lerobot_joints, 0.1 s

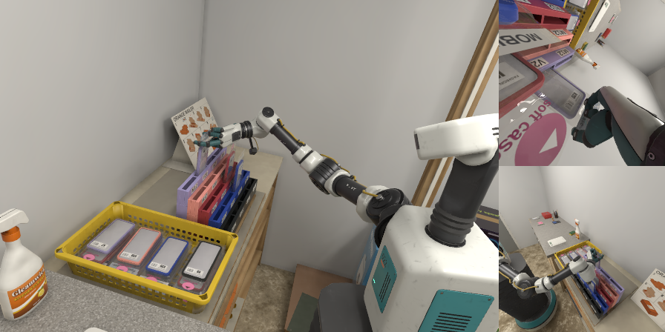R joints 43 67 64 116 -66 -148, 578 -599 1168, 99 -13 -10, 11 98 -14, 38, tips 15 22 124, 21 42 64, 2 108 125, -10 38 59, -21 38 54. Torso joints 336. Base. Camera 372 523 1650, 2 -89 -45, -99 -9 13
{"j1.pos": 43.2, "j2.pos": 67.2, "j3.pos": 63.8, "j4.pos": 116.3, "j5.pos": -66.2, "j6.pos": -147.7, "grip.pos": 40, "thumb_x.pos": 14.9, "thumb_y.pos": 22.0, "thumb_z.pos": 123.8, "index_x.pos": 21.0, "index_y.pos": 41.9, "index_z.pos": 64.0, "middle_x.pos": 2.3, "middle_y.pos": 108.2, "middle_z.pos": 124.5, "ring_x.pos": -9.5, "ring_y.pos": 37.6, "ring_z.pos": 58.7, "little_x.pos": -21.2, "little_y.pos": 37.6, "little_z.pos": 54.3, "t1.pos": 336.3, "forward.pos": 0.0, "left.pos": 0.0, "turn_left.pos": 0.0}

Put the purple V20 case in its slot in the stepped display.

{"j1.pos": 43.3, "j2.pos": 67.1, "j3.pos": 63.9, "j4.pos": 116.0, "j5.pos": -66.1, "j6.pos": -147.6, "grip.pos": 24, "thumb_x.pos": 15.6, "thumb_y.pos": 20.9, "thumb_z.pos": 123.3, "index_x.pos": 21.0, "index_y.pos": 42.0, "index_z.pos": 64.0, "middle_x.pos": 2.9, "middle_y.pos": 108.1, "middle_z.pos": 124.4, "ring_x.pos": -10.2, "ring_y.pos": 37.8, "ring_z.pos": 59.1, "little_x.pos": -20.6, "little_y.pos": 37.4, "little_z.pos": 54.4, "t1.pos": 336.3, "forward.pos": -0.2, "left.pos": -0.1, "turn_left.pos": 0.0}
